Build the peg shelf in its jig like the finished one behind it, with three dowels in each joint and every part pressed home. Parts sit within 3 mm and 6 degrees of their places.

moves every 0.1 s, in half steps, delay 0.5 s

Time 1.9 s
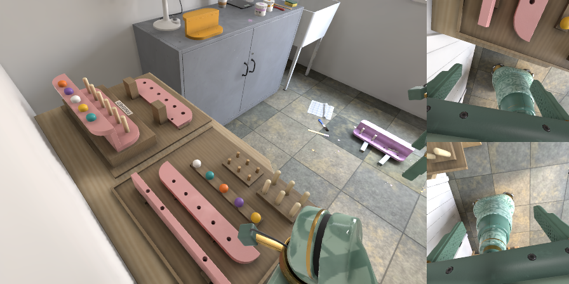C548 R616600330501600500566499575110e677527366 L530621273500600501566499575110e550579204

hold
R501500498
R501498496497502500500
R502498491494504501500
R504498485490508500500e503498500 L501498498
R504498478487510500500e501496498
R505494471483514499500e503498500
R504492465478518498500e509496502
R503490460476522499500e509496502
R501486456471524498500e510498503
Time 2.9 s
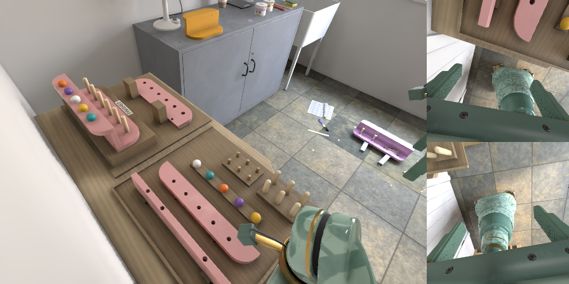C548 R617600329501600497567502574110e677528366 L529621273500600501566499575110e550580204

R499480452467528497500e510500503
R498476448465534496500e515498504
R494468445462538493500e513498503
R489460446458542493500e518496503
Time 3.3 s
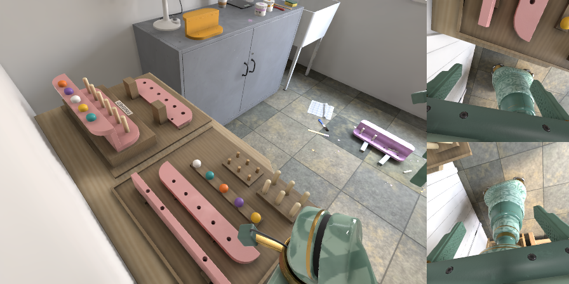C548 R617599323501599485574509566110e678527366 L530621273500600501566499575110e550580204

R483452447455546490500e519498505
R478446450450552486500e519500505
R471438455448554485500e518500503
R464432465446558481500e522498504
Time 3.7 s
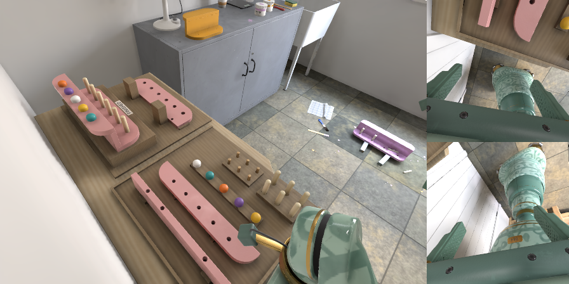C548 R617595311496592460589521540110e681526367 L530621273500600501566499575110e550579204

R457428477442562478500e522500504
R452426491440566474500e522502504
R447426507439568471500e525500504
R444430523436568468500e523500503
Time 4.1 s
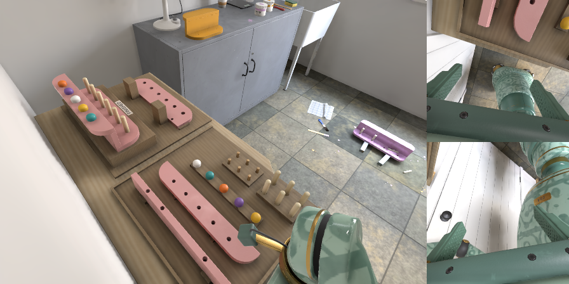C548 R613584300484574434598519498110e684525367 L529621273500600501566499575110e550579204

R442436539431570465500e525500504
R443448554428572459500e525500504
R443460567425576453500e520502503
R443476577418578446500e515504504
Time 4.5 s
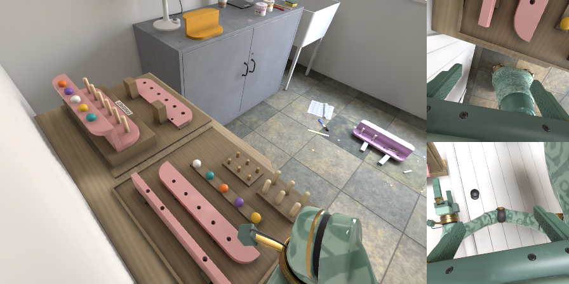C548 R603568296460548422586489449110e689525368 L529621273500600501566499575110e550579204

R449492579410578443500
R459512577408576442500
R471524571410574446500e495512504
R483534565412572450500e492508501
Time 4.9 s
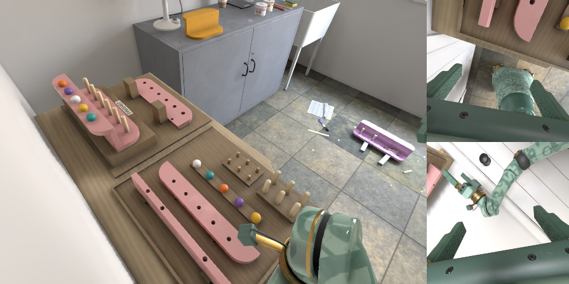C548 R590556305430526433540437433110e693524368 L530621273500600501566499575110e550579204

R492542559415572452500e489510501
R504550551417572454500e489510501
R517554543421572454500e487510500
R527558536427572457500e487510500
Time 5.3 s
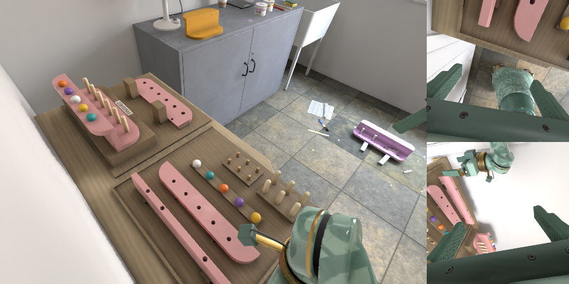C548 R579556322411528464476404485110e694525369 L529621273500600501566499575110e550579204

R536558528433570459500e492506501
R544556519438568460500e490504500
R549554512444568462500e490506500
R554550506451568462500e490504500
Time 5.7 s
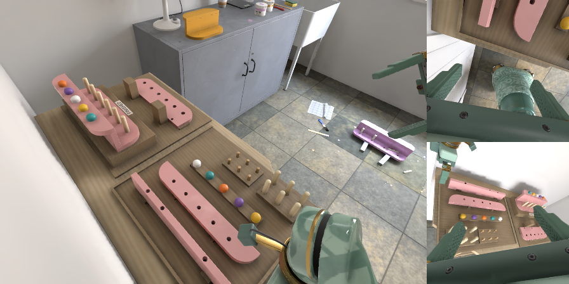C548 R578566334412547490457433561110e692527369 L529621273500600501566499575110e550579204

R557544498458564463500e490504500
R558536494463560463500e490504500
R559532490468556466500e492506501
R559526490473552466500e494504501
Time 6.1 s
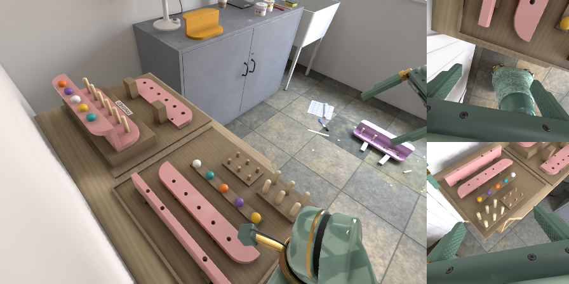C548 R587578340430571503489485598110e691529369 L529621273500600501566499575110e550579204

R554520489478546470500e493506499
R550514488484542472500e493504499
R547510488488538473500e493500499
R544508489488534476500e493506499
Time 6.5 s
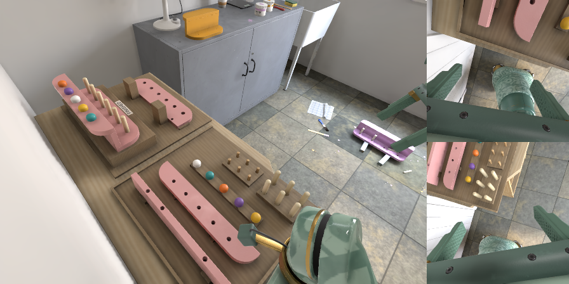C548 R599588340455589506536512593110e689530369 L529621273500600501566499575110e550580204

R539504489492530478500e493504499
R532502492495524481500e493502499
R526500492497520485500e497502500
R523500493497516488500e496504499
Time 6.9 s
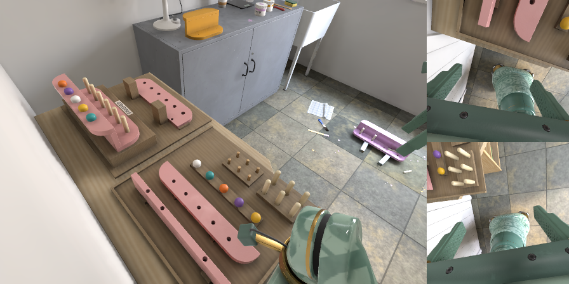C548 R611592338477597504568513572110e688531369 L529621273500600501566499575110e550580204

R518500496497512490500e500500500
R512498497499508494500e500498500
R507500498500504497500e500500500
Re500502500
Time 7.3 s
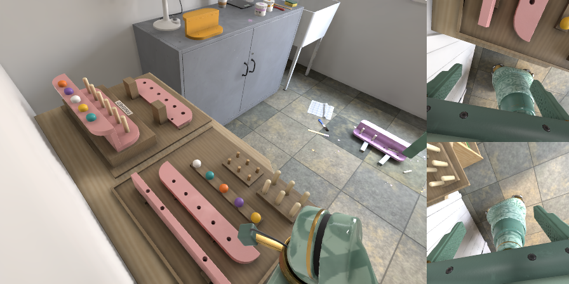C548 R619593336493600501583505555110e686532369 L529621273500600501566499575110e550579204

hold
R500496500
hold
hold
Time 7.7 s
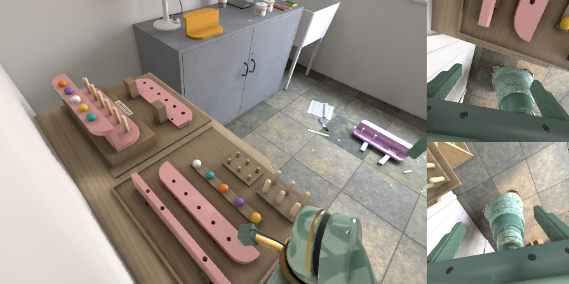C548 R622593335499600500588501548110e686532369 L529621273500600501566499575110e550579204

hold
B500499501
B501496505
B502492510
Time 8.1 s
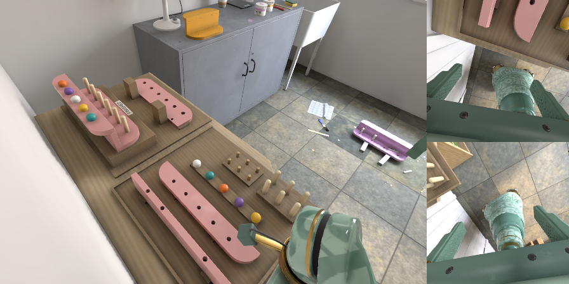C548 R622593335500600500588500548110e686532369 L529621273500600501566499575110e549580204

B502487516
B503482522
B505477527
B506473532
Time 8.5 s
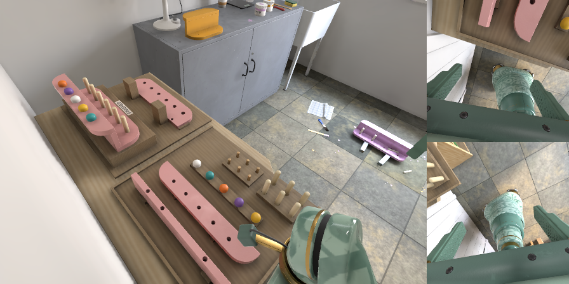C548 R622593335500600500587500548110e686532369 L529621273500600501566499575110e549580204

B506468538
B507464543
B509461547
B510457552
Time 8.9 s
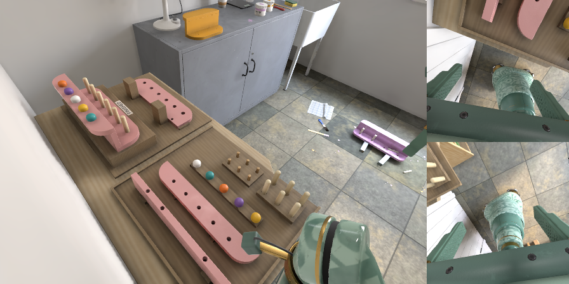C548 R620593338500600500585500553110e683532375 L531621270500600501561499579110e554580203

B510453557
B511450561
B513447564
B514443568
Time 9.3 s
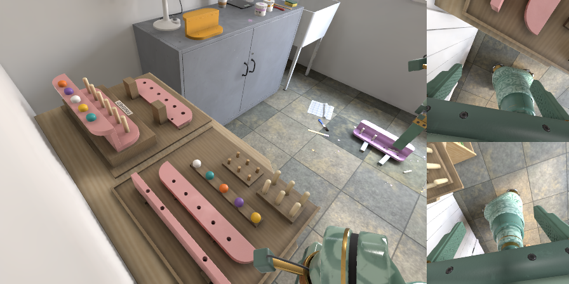C548 R616593344500600500578500563110e674532388 L536621267500600501551499586110e566580203

B514441571
B515439574
B515437577
B516435579
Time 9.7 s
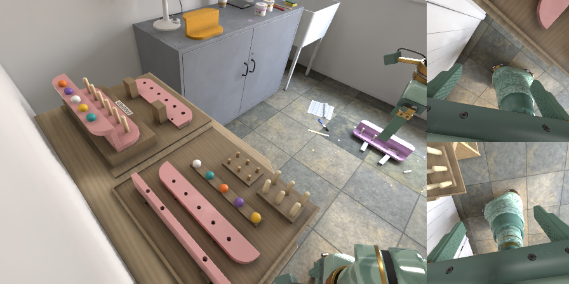C548 R609593353500600500565500576110e659532405 L544621262500600501535499594110e584580204

B517433581
B517433581
B517432583
B517432582
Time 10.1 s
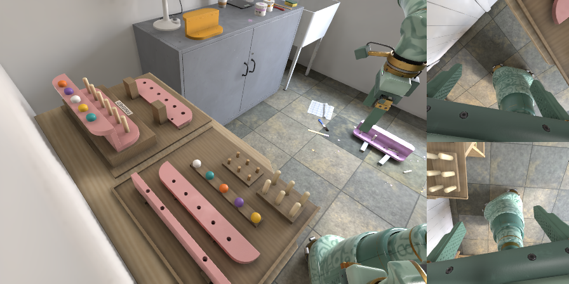C548 R597593361500600500547500588110e635532423 L554621259500600501514499599110e605580211

B517431583
B517432583
B517433582
B517433581
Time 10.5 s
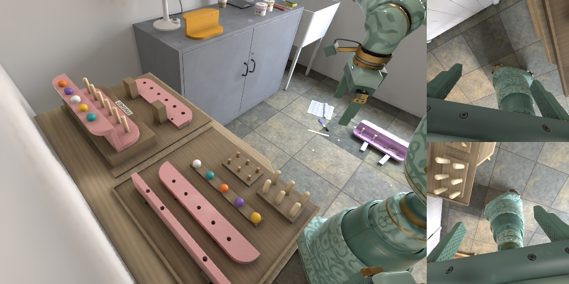C548 R582593368500600500524500597110e604532437 L566621257500600501489499599110e627580223

B516435579
B516436579
B515438576
B515439573
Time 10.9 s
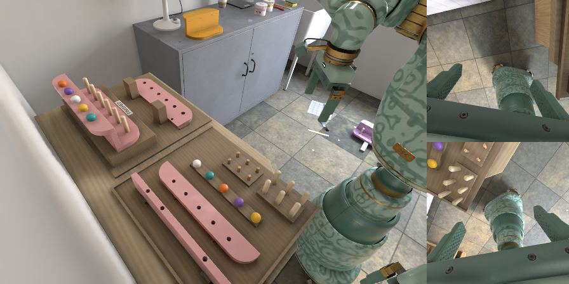C548 R566593370500600500498500600110e570532443 L578621259499600501464499593110e646580242

B514442570
B513444568
B512447563
B511450560
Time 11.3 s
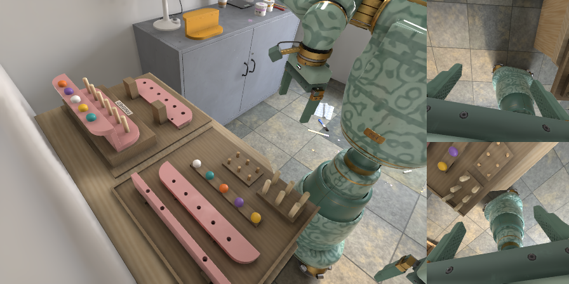C548 R551593368500600500474500597110e537532439 L589621263499600500443499582110e659580263

B510455555
B510459550
B509462546
B507466541
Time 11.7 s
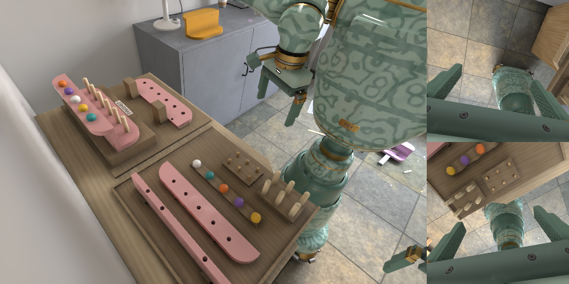C548 R538593364500600500454500589110e508532430 L597621269499600500427499568110e666580285

B506470536
B505474531
B504479525
B503483520
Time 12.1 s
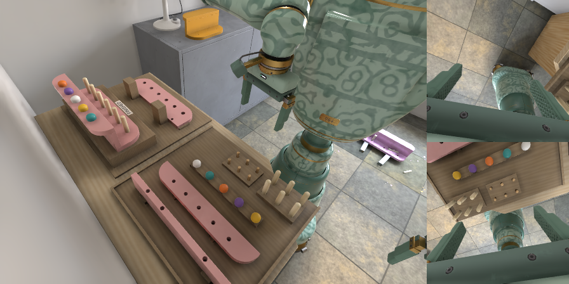C548 R529593358500600500440500580110e488532418 L603621275499600500416499555110e668580302

B502488514
B501493509
hold
hold
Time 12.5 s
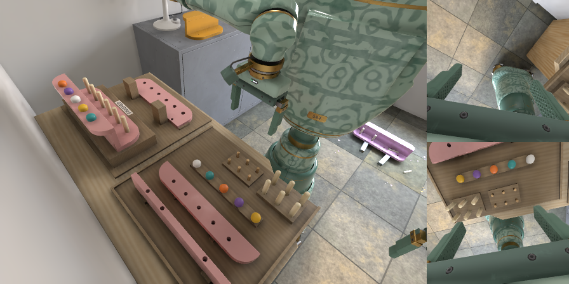C548 R523593354500600500432500573110e475532409 L606621279499600500411499546110e668580314

hold
hold
hold
R500506500 L500506500e506492495
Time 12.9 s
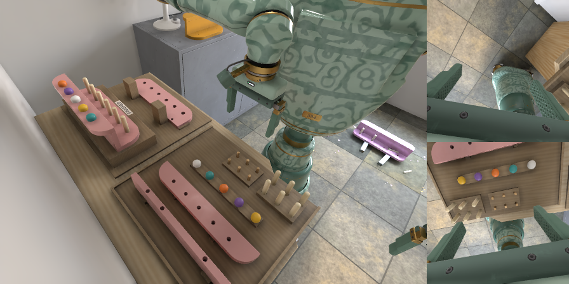C548 R521593353500600500429500571110e471532404 L607621281499600500409499542110e668580319

R500520500e503500500 L500520500e513486487
R500536500e504504498 L502536501e515494484
R500546500e502514497 L502548501e514506485
R502550501e502522494 L501550498e510512487
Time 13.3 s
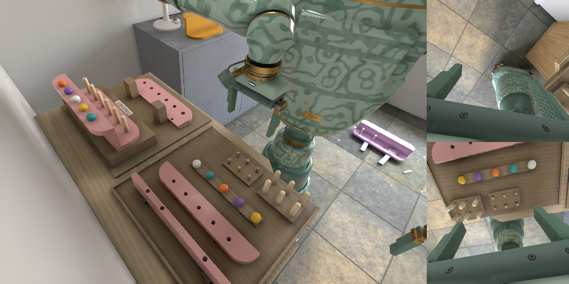C548 R522593353500600500429500571110e471532404 L607621281499600500409499542110e668580319

R502542501e501522496 L500540500e507514488
R500530500e501518498 L502530501e507514488
R500518503e502510501 L500518503e507510488
Re503496502 Le505498494
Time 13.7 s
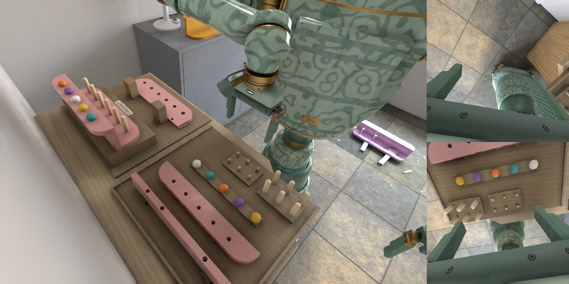C548 R522599352500600500429500571110e471533404 L607627281500600500409500542110e670579317

hold
hold
hold
L500500500
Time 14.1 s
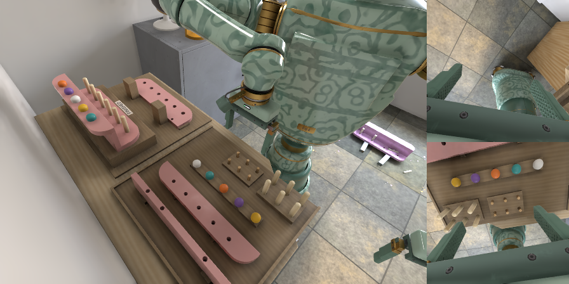C548 R522608352500600500429500571110e471538403 L607636281499600500409499542110e672582314

R502506504500500500460
R503516515500500500460
R504530528500500500460
R505546539500502500460
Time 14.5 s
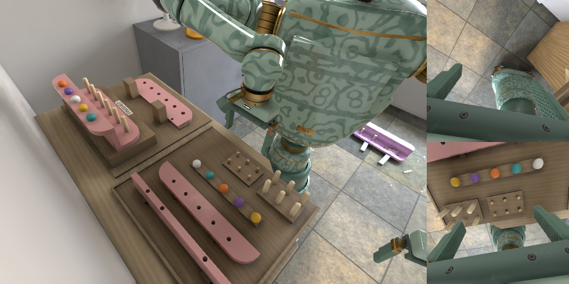C548 R522608353500600499429500571110e472537403 L607636281499600500409499542110e672581313

R507558546500502500460
R508568555500502500488
R509572557
R507576556
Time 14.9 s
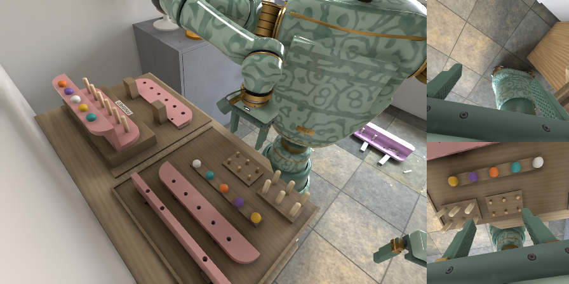C548 R522610355500600500429500571070e471538404 L607636281499600500409499542110e672581313

R508574549
R507566540500502500500
R504552528
R502538517
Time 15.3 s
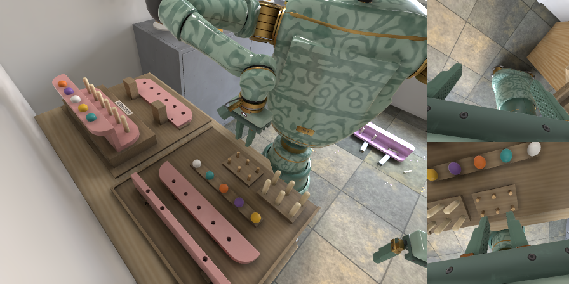C548 R524624365500600500430500572028e468545406 L607636281499600500409499542110e672581313

R501526508
hold
hold
hold
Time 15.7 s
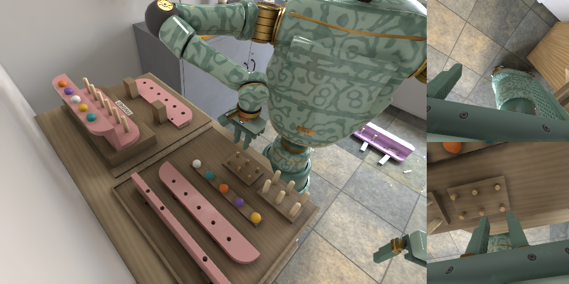C548 R525639375500600500431500572028e466555406 L607636281499600500409499542110e672581313

hold
R497518500
R496536502
R498538503
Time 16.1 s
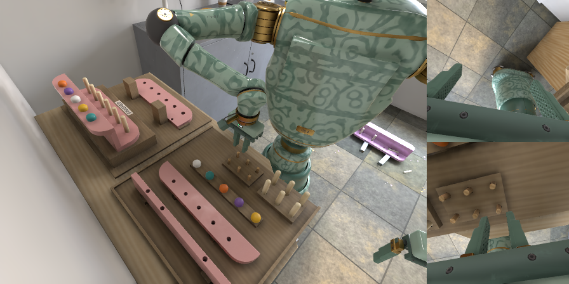C548 R525644377500600500431500572028e465559406 L607636281499600500409499542110e672581313

R499532502
R500520500
R500508500
R500500500500500500500
hold
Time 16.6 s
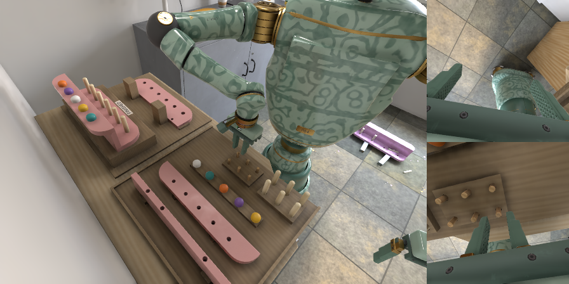C548 R525648377500600500431500572028e465562406 L607636281499600500409499542110e672581313

hold
R502500501500500500472
hold
hold
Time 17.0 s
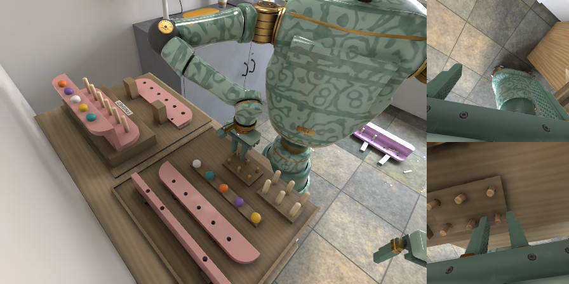C548 R525653377500600500431500572028e466566405 L607636281499600500409499542110e672581313

hold
hold
hold
R500480500
R499458502
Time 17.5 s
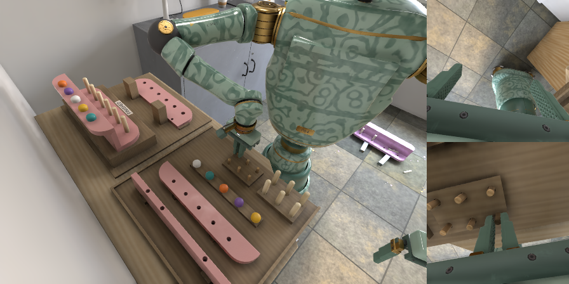C548 R525653377500600500431500572009e466566405 L607636281499600500409499542110e672581313

R496436502
R489420501
R473412502
R455414503
R431436505
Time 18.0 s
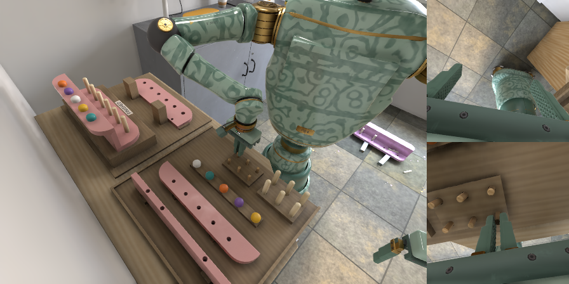C548 R525650377500600500431500572009e466565405 L607636281499600500409499542110e672581313

R410460506
R399482516
R398496530
R403500547
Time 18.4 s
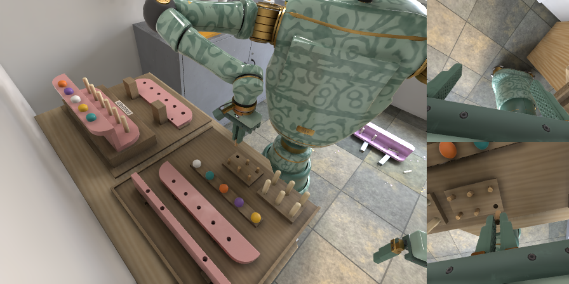C548 R520632377500600499431501572009e464553413 L607636281499600500409499542110e672581313

R411500560
R417502568
R423502574
R425502581
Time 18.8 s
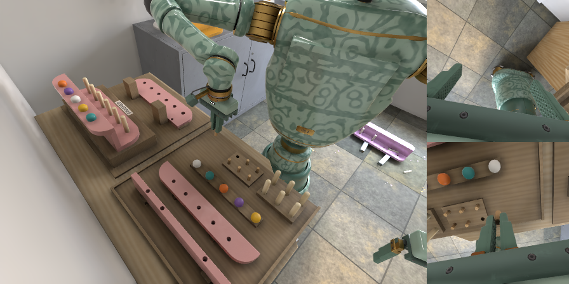C548 R501625379501600499431501572009e460552434 L607636281499600500409499542110e672581313

R428502583e548554588
R431502586e553554576
R433500587e554548564
R436500587e551538552
